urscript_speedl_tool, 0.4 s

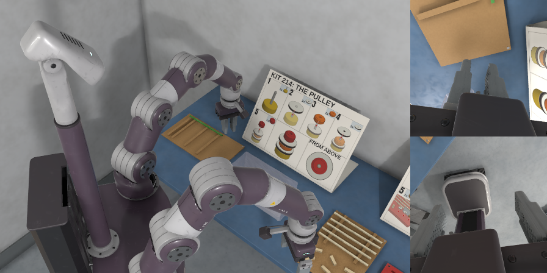R 227 1086 637, 0 100 0, 23 0 -97, 94. L 83 1192 1252, -1 100 -2, 93 1 37, 22. Base. Camera 1319, 0 70 71, 100 0 0

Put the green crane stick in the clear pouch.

speedl(in_tool([0.000, -0.001, 0.000, 0.00, 0.00, 0.00]), a=5) # right
rq_move(0) # right
speedl(in_tool([0.189, 0.005, 0.076, 0.02, 0.01, -0.93]), a=5) # left
rq_move(195) # left
set_base([0.000, 0.000, 0.000])
